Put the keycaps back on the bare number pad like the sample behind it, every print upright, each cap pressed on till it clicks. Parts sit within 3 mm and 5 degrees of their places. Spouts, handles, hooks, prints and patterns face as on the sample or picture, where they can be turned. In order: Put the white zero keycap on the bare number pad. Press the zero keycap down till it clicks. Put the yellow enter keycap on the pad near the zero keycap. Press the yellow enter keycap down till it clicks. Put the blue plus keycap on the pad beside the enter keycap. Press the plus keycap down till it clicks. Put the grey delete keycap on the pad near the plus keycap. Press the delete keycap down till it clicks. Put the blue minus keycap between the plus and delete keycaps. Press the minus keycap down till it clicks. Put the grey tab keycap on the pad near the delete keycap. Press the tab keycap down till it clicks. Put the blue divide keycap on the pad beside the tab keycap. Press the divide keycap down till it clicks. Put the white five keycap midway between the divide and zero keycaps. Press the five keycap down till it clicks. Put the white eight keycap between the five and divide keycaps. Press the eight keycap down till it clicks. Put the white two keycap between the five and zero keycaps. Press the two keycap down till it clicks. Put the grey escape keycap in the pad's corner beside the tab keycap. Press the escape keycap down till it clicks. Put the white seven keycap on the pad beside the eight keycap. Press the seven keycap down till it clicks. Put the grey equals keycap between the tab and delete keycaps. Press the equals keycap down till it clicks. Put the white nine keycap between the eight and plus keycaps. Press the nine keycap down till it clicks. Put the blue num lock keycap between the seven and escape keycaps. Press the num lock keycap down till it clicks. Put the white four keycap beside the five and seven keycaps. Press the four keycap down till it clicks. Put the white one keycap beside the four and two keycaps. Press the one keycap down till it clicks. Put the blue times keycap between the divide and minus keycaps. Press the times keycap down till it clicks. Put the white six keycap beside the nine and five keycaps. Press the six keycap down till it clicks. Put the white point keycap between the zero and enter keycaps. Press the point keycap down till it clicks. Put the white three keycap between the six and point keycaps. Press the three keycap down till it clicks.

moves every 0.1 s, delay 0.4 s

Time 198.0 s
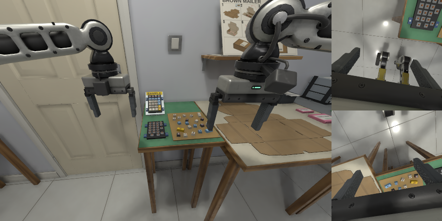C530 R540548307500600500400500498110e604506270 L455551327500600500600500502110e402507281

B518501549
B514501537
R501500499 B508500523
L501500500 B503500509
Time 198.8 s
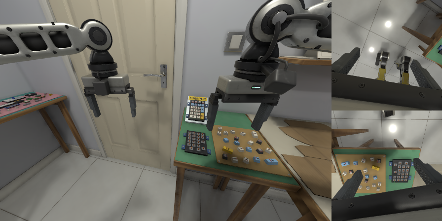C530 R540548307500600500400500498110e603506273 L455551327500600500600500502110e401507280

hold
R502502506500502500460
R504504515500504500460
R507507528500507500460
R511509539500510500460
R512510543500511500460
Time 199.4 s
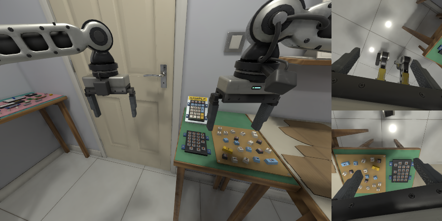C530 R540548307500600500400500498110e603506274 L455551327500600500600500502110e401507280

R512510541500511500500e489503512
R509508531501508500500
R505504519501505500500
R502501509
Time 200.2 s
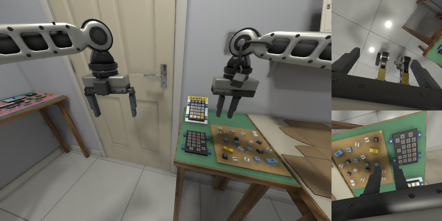C530 R547554332500600500402500521026e597509282 L455551327500600500600500502110e401507280

R501501500500501500500
R503502501500505500500
R506504502500511500500
R512507504500522500500
R518510505500532500500
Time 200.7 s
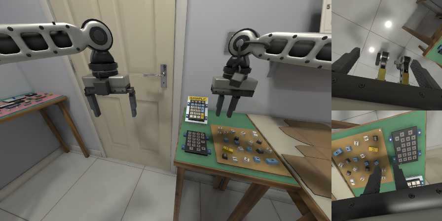C530 R547554333500600500402500522026e597509282 L455551327500600500600500502110e401507280

R523513507500540500500e508502494
R526515508500545500500e509502493
R526515508500547500500e509504494
R527515508500548500500e508505495
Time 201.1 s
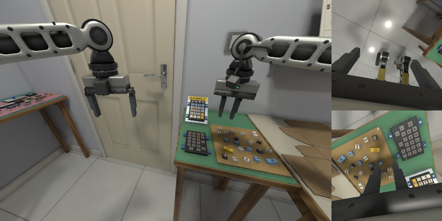C530 R551556335500600500411500546026e598510281 L455551327500600500600500502110e401507280

R527515508500548500500e507505495
R527515508500547499500e506505496
R526515508500547499500e505505497
R527515508500548500500e505505497
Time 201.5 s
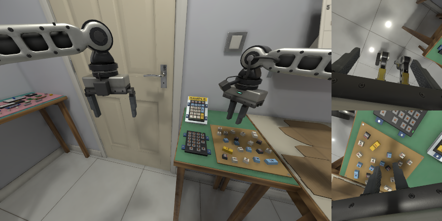C530 R562563338500600500460500592026e602512279 L455551327500600500600500502110e401507280

R527515508500548500500e504505498
R526515508500547500500e503505499
R526515508501547500500e503505499
R527515508500548499500e502506499
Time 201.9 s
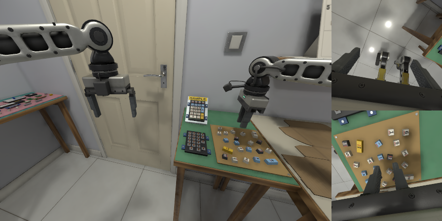C530 R574570342500600500532500595026e605514277 L455551327500600500600500502110e401507280

R527515508500548499500e502510502
R525515508500546500500e502512503
R523514507500542500500
R520512506500536500500
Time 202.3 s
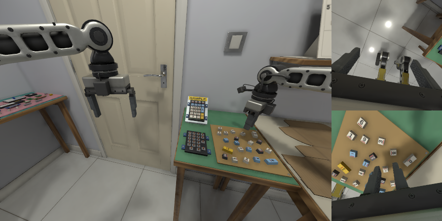C530 R586577346499600500587500549026e606516276 L455551327500600500600500502110e401507280

R514508504500526499500
R508505502500515499500
R504501502501507500500
R501500501
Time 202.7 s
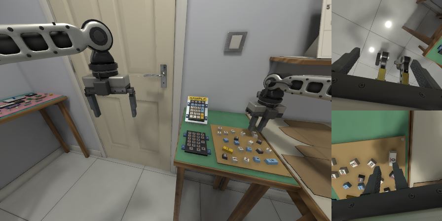C530 R597583349500600500599500484026e607521278 L455551327500600500600500502110e401507280

R500500500500500500500
hold
R500501500
R499506499
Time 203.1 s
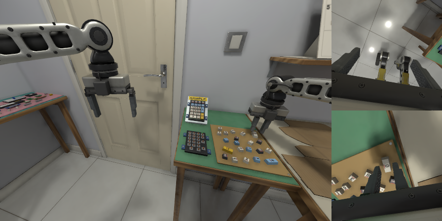C530 R600585350500600500593500463026e607522279 L455551327500600500600500502110e401507280

R499510499
R500511499
R500509500
R499505500
R499502500
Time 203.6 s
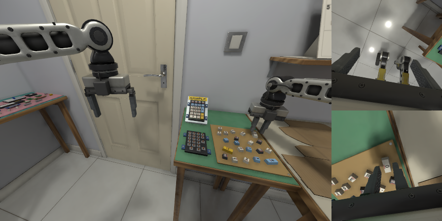C530 R600586350500600500593500464026e607523279 L455551327500600500600500502110e401507280

R500501500
hold
R500500500500500500474
R500500500
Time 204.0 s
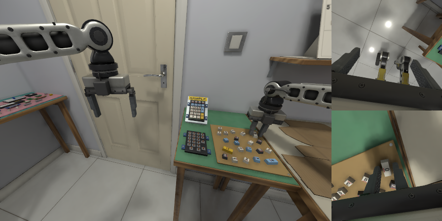C530 R600590350500600500593500464026e607524279 L455551327500600500600500502110e401507280

hold
hold
hold
hold
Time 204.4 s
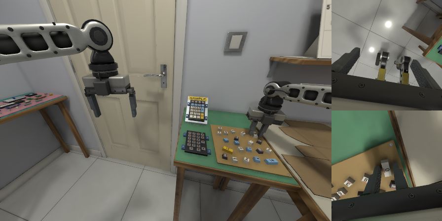C530 R600590350500600500593500464022e607524279 L455551327500600500600500502110e401507280

R500494500
R498488500500499500500
R489487497500493500500
R478489494500486500500
R464489491500478500500
R453488488500471500500
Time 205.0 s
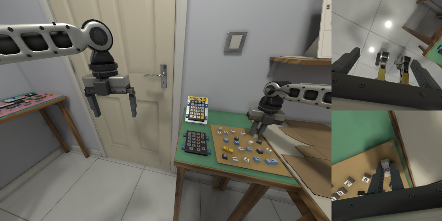C530 R600589350500600500593500464015e607524279 L455551327500600500600500502110e401507280

R447491486500467500500e494489503
R445495486499465500500
R445498485499465500500
R444499485500465501500
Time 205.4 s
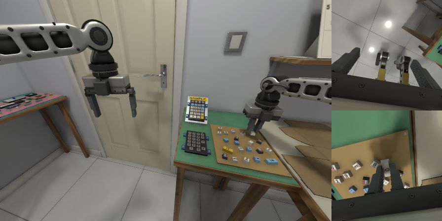C530 R590584347500600500599500484015e607521277 L455551327500600500600500502110e401507280

R444500486500465501500
R445501486500465501500e480495516
R445501485499465501500e476494517
R446501485500466500500
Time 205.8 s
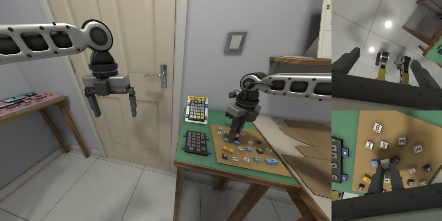C530 R567581341501600500593499536015e604517280 L455551327500600500600500502110e401507280

R450503487500469500500
R458504490500474501500
R471506493500482501500
R484506495500490500500
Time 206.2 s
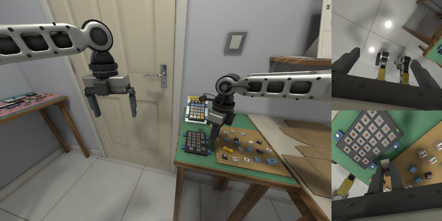C530 R542581334500600500561500579015e595515286 L455551327500600500600500502110e401507280

R493503498500496500500
hold
R500500500
hold
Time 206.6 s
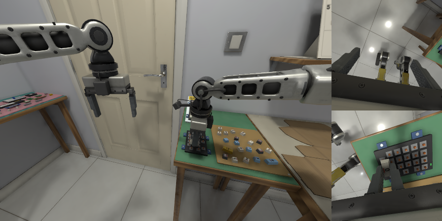C530 R524583329500600500526500597015e585515292 L455551327500600500600500502110e401507280

hold
R501504500
R502507499
R501508499
R500506500
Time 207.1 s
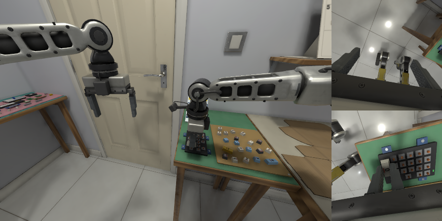C530 R522584328500600500522500598015e584516293 L455551327500600500600500502110e401507280

R500504500
R500502500500500500510
R500501500500500500507
R500499500
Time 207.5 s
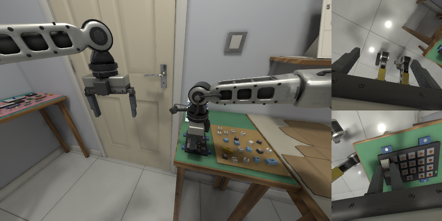C530 R522586328500600500522500597015e584517293 L455551327500600500600500502110e401507280

R499494500
R499490500
R499493500
hold
